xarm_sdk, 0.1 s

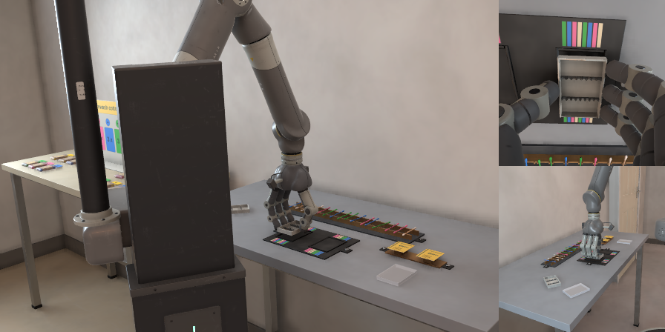R 256 -369 43, 2 1 -100, 88 47 2, 51, tips 0 -39 176, 30 35 178, 0 35 178, -30 35 178. Base. Camera -1118 135 580, 93 -26 -24, -28 -96 -5
arm.set_servo_cartesian([255.7, -368.5, 43.1, 178.9, 0.1, 118.3])
arm.set_gripper_position(282)
arm.move_thumb(0.0, -38.7, 175.6)
arm.move_index(30.3, 35.1, 177.7)
arm.move_middle(0.0, 35.1, 177.7)
arm.move_ring(-30.3, 35.4, 177.5)
base.move(0.0, 0.0, 0.0)

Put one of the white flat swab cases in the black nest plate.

arm.set_servo_cartesian([255.1, -369.3, 36.5, 178.9, 0.1, 118.3])
arm.set_gripper_position(198)
arm.move_thumb(0.0, -37.1, 175.4)
arm.move_index(30.3, 33.8, 177.4)
arm.move_middle(0.0, 33.5, 177.3)
arm.move_ring(-30.3, 34.7, 178.1)
base.move(0.2, 0.0, 0.0)
